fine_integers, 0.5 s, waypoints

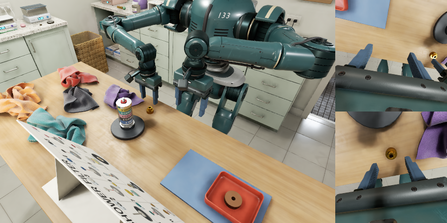R 404 -92 78, -1 1 -100, -1 -100 -1, 61. L 463 149 191, 1 -1 -100, 0 -100 1, 80. Base. Camera 918 413 610, -60 -47 -65, -62 78 1
40385,-9233,7756,-31349,184,122,6059,46323,14861,19050,31360,31,141,8031,0,0,0

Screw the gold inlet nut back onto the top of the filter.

40377,-9264,1912,-31351,189,120,4659,46320,14858,19047,31359,30,140,8031,-14,16,1
